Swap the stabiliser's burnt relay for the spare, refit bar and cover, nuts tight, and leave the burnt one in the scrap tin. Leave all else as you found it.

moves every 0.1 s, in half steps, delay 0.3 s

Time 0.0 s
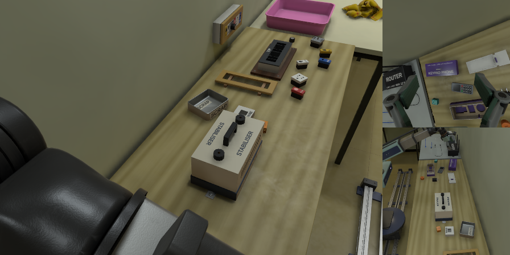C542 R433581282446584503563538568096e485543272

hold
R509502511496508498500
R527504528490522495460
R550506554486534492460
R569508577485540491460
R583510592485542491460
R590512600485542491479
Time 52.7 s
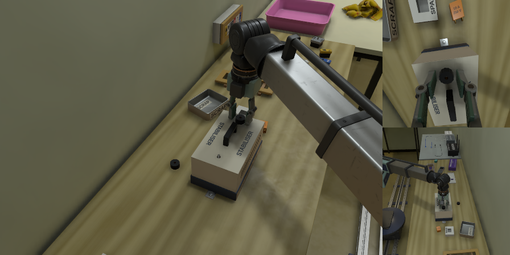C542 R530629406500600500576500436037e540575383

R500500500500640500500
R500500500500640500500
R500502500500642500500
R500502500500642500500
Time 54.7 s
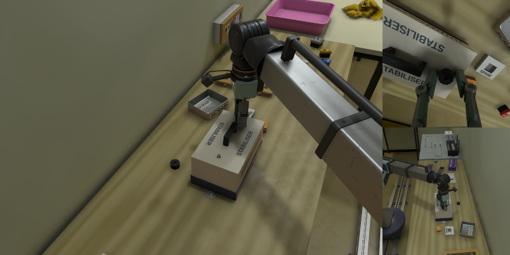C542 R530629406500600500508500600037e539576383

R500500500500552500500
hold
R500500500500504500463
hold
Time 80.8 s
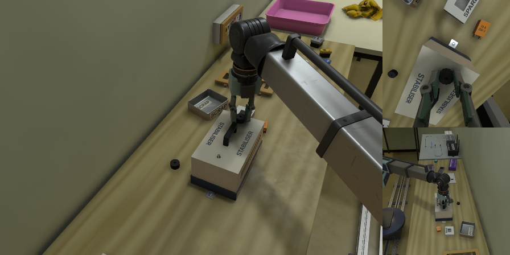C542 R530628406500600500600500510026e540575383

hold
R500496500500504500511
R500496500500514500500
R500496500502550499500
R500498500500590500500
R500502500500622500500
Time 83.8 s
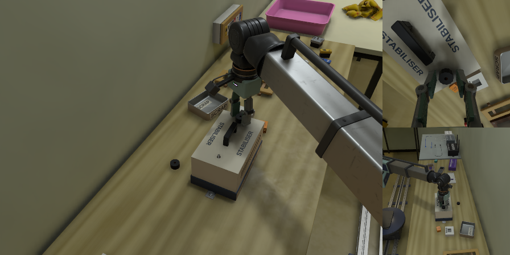C542 R530629406500600500460501592037e539575383

R500500500502504499463
hold
hold
hold
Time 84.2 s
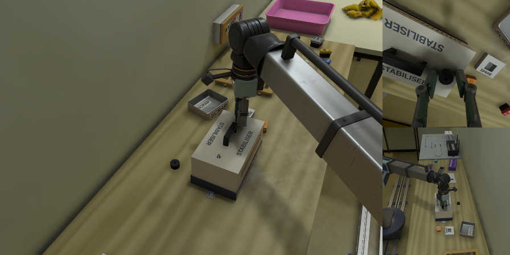C542 R530629406500600499500501600037e539575383

hold
hold
R500500500500492500500
R500500500500454500500
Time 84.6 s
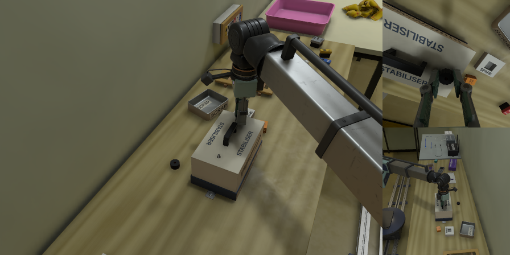C542 R530629406501600500501500600026e539575383

R500500500500412500500
R500498500500378500500
R500498500498366501500
R500498500498362501500
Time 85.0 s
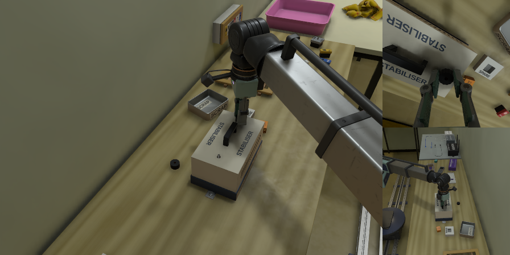C542 R530629406501600500488500599026e539575383

R500498500498362501500
R500498500500362500500
R500498500500362500500
R500498500500360500500
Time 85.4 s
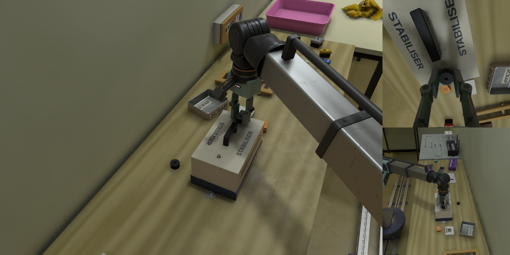C542 R530629406500600500422500563026e539575383

R500498500500360500500
R500498500500360500500
R500496500500362500500
R500496500500362500500
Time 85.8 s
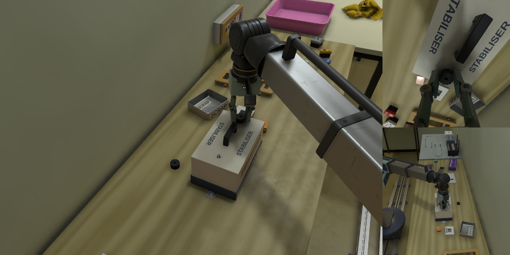C542 R530629405500600500401500487026e540575382

R500498500499362498500
R500500500499360498500
R500500500500360500500
R500500500500360500500
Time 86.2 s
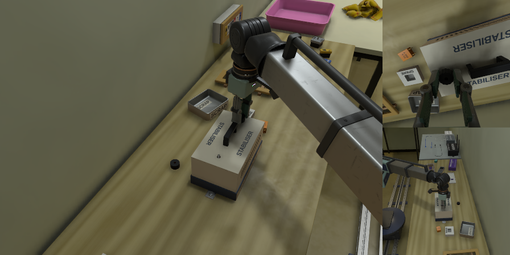C542 R530628405500600500441500420026e540575383

R500498500500362500500
R500500500500362500500
R500498500500362500500
R500500500500360500500
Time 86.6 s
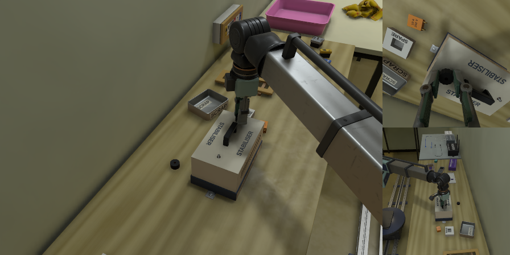C542 R530628406500600500518500402026e540575383

R500498500500360500500
R500500500500360500500
R500498500500368500500
R500500500500406500500
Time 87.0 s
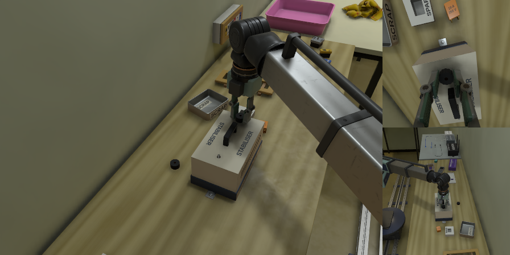C542 R530628406500600500583500445026e539574383

R500500500500450500500
R500500500
hold
hold
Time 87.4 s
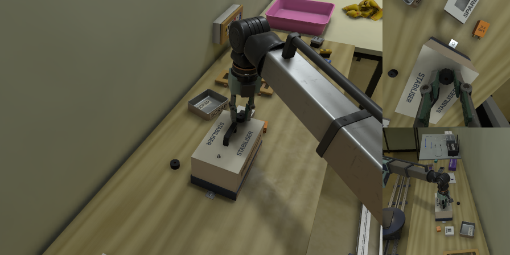C542 R530628406500600500600500510026e539574383

R500494500500508500500
R498488501500516500500
R489478502500522500500
R474472504500522500500
R445474510500522500500
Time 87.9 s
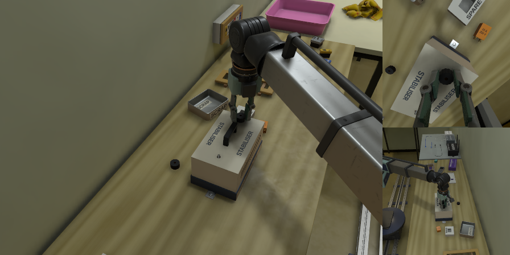C542 R530628406500600500599500513026e539574383

R416484517500522500500
R392494520500524500500
R384504522500524500500
R392512520500524500500
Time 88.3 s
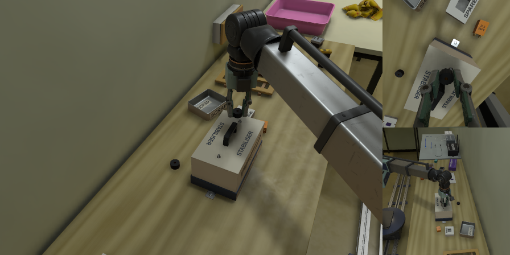C542 R526623406500600500600500500026e536571384

R408522519500522500500
R428538514501522502500
R447552509501522502500
R465572505501524502500
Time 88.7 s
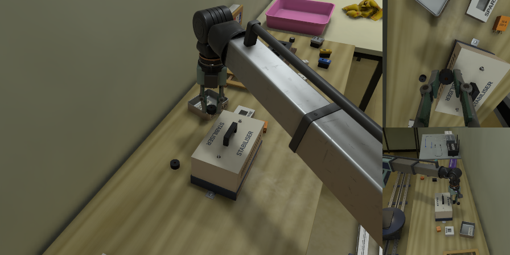C542 R508623410501600500599499486026e519570388

R479588504500524500500
R492604503500524500500
R497610502500522500500
R500594500500522500500
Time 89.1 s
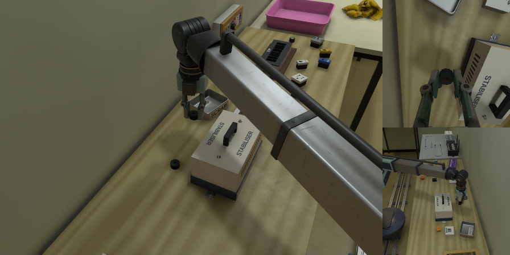C542 R498631412500600500596500473026e510577390

R500572500500522500500
R500546500500518500500
R500530500500512500500
R500516500
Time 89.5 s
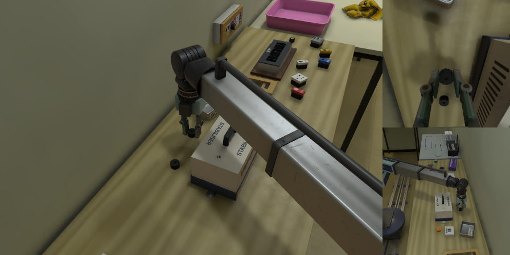C542 R496649412500600500592500460026e509593390

hold
R500502500500502500500
hold
hold
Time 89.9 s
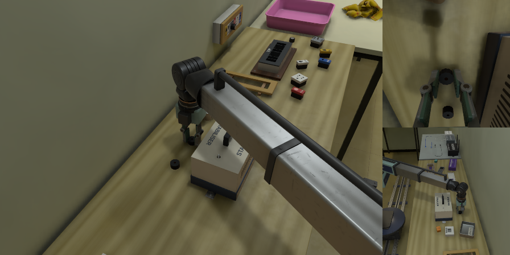C542 R496655412500600500588500453026e509599390

hold
R500502500500500500512
hold
hold
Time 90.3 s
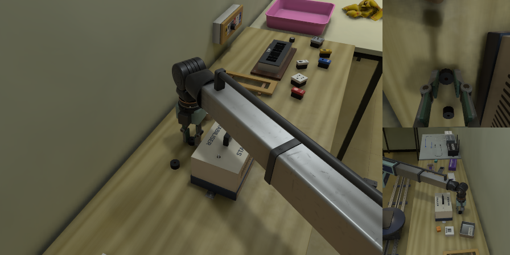C542 R496655412500600500588500452026e509599391

hold
R500486500502500499500
R500462500505500497500
R500428500511500495500
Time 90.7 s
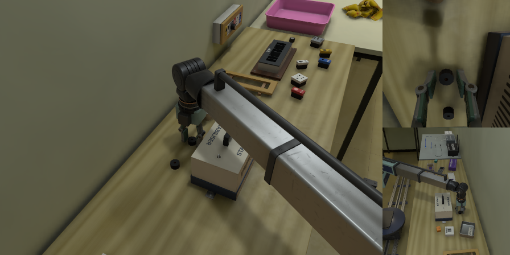C542 R496656412500600500588500452038e509599390

R501396502513498494500
R503380501513498494500
R505382497512498493500
R511396491512500493500
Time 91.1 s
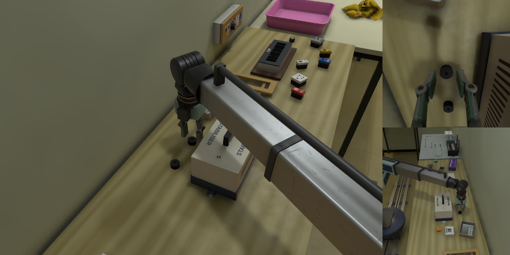C542 R497648412502600504588500452038e508594389

R518414484512500493500
R530430472512500493500
R544446461512500493500
R558456445515500493500
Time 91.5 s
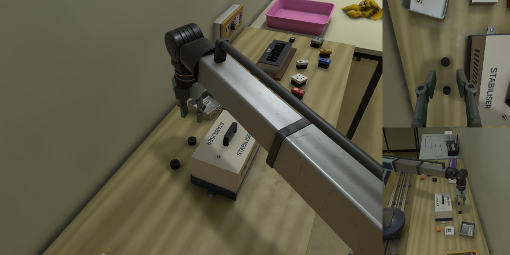C542 R498629411506599511588500453038e507577385

R575464430515500493500
R582472423512500493500
R582482423512500493500
R570502438512500493500
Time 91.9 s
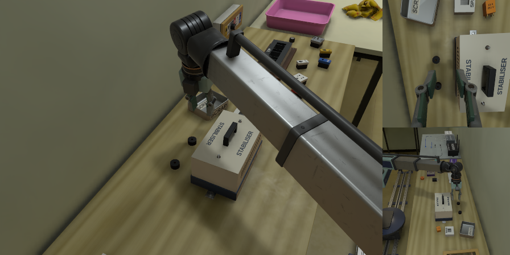C542 R505620404510598518588500453038e511569375

R552522451512498493500
R535542469510498494500
R518556484507500496500
R507554493
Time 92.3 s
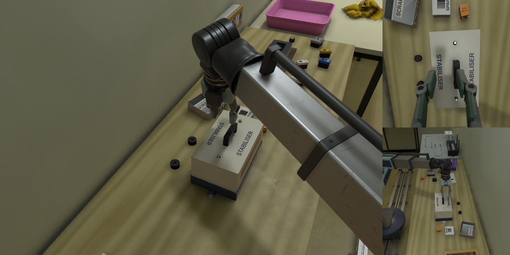C542 R518617392513596526588500453038e522567358

R500540500
R500522500
hold
R500502500
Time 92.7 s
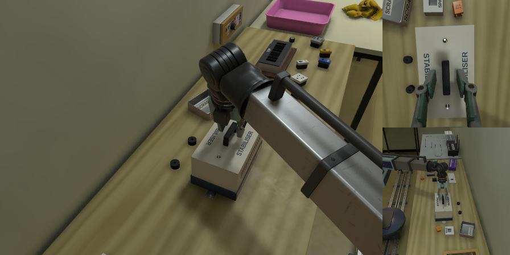C542 R522626389516594529588500453038e526575352

R500500500500500500462
hold
hold
hold
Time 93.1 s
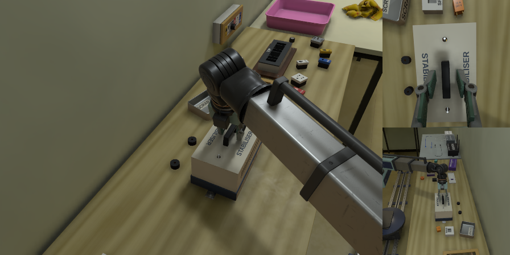C542 R522628389516594530588500453038e526577352

hold
hold
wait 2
R500488500
R500474500
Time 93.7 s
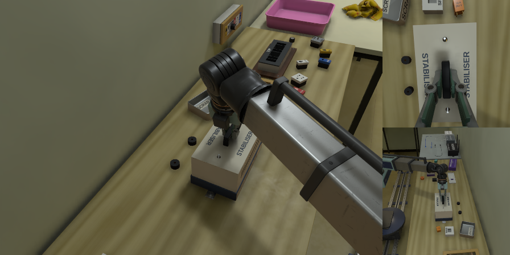C542 R522628389516594530588500453013e526578352

R500450500
R500428500
R500406500
R498394497
R493408485
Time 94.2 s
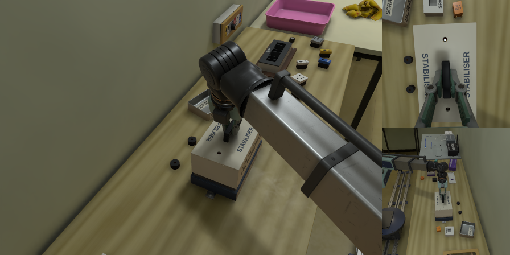C542 R522623389516594529588500453013e526574352

R483430468
R467458438
R451478410
R440490389
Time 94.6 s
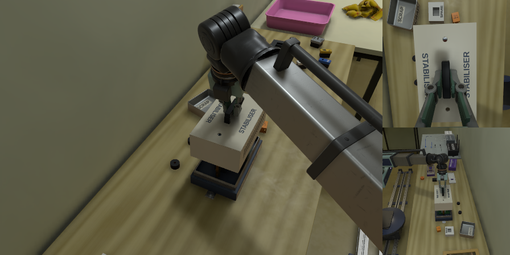C542 R521607388516594529588500453013e525561352

R436498377
R435500376
R435502376
R436500377
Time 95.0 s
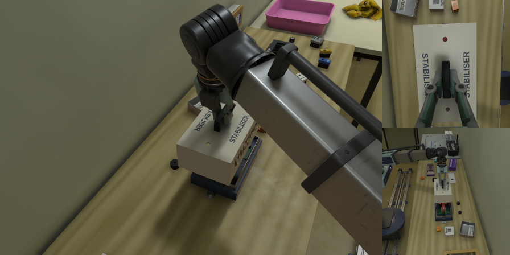C542 R513603373516594530588500453013e520556340

R439502382
R446508397
R454518414
R464534435
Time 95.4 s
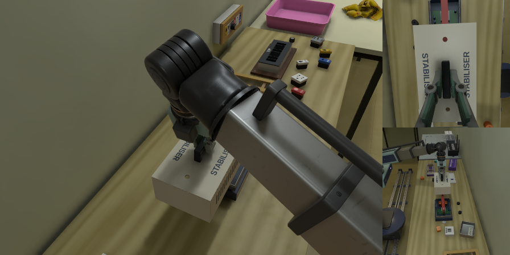C542 R502603353516594530588500453013e511557321

R474550450
R484568470
R491584482
R496600493
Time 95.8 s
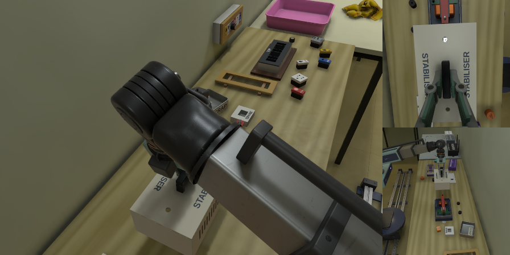C542 R494607338516594530588500453013e504560307

R499608498
R499596498
R502574499
R502548499
